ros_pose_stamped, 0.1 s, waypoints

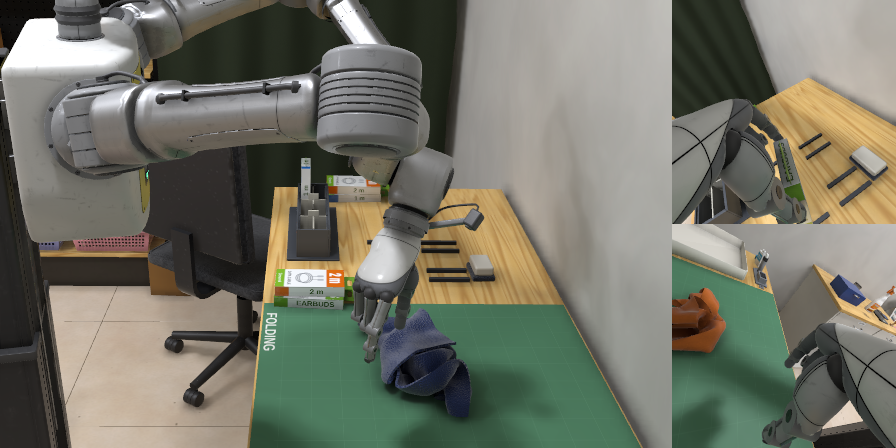R 446 -339 1013, -1 0 -100, -72 -70 1, 53, tips 11 4 134, 16 99 135, 7 47 80, -11 44 71. L 633 162 1024, 28 -10 -96, -37 -93 -1, 55, tips 11 -2 134, 16 -99 135, 7 -47 74, -11 -44 65. Base. Camera 143 -1241 1636, 22 88 -43, 97 -23 2
right_pose: {position: {x: 0.4455, y: -0.3389, z: 1.0135}, orientation: {x: 0.921, y: -0.390, z: -0.003, w: 0.002}}
right_gripper: {position: 0.0529}
right_thumb: {thumb_x: 0.0109, thumb_y: 0.0038, thumb_z: 0.1342}
right_index: {index_x: 0.0162, index_y: 0.0988, index_z: 0.1353}
right_middle: {middle_x: 0.0066, middle_y: 0.0469, middle_z: 0.0802}
right_ring: {ring_x: -0.0110, ring_y: 0.0438, ring_z: 0.0710}
left_pose: {position: {x: 0.6334, y: 0.1615, z: 1.0244}, orientation: {x: 0.971, y: -0.186, z: 0.146, w: 0.023}}
left_gripper: {position: 0.0553}
left_thumb: {thumb_x: 0.0105, thumb_y: -0.0015, thumb_z: 0.1341}
left_index: {index_x: 0.0164, index_y: -0.0988, index_z: 0.1353}
left_middle: {middle_x: 0.0070, middle_y: -0.0472, middle_z: 0.0738}
left_ring: {ring_x: -0.0105, ring_y: -0.0442, ring_z: 0.0653}
base: {forward: 0.0000, left: 0.0000, turn_left: 0.000}

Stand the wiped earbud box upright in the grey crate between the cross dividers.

right_pose: {position: {x: 0.4455, y: -0.3385, z: 1.0136}, orientation: {x: 0.921, y: -0.389, z: -0.002, w: 0.003}}
right_thumb: {thumb_x: 0.0107, thumb_y: 0.0038, thumb_z: 0.1341}
right_index: {index_x: 0.0162, index_y: 0.0982, index_z: 0.1353}
right_middle: {middle_x: 0.0066, middle_y: 0.0471, middle_z: 0.0804}
right_ring: {ring_x: -0.0110, ring_y: 0.0438, ring_z: 0.0711}
left_pose: {position: {x: 0.5885, y: 0.3040, z: 1.0439}, orientation: {x: 0.974, y: -0.110, z: 0.197, w: 0.021}}
left_gripper: {position: 0.0406}
left_thumb: {thumb_x: 0.0100, thumb_y: -0.0075, thumb_z: 0.1340}
left_index: {index_x: 0.0164, index_y: -0.0928, index_z: 0.1353}
left_middle: {middle_x: 0.0070, middle_y: -0.0472, middle_z: 0.0732}
left_ring: {ring_x: -0.0105, ring_y: -0.0439, ring_z: 0.0658}
base: {forward: 0.0002, left: 0.0003, turn_left: 0.001}
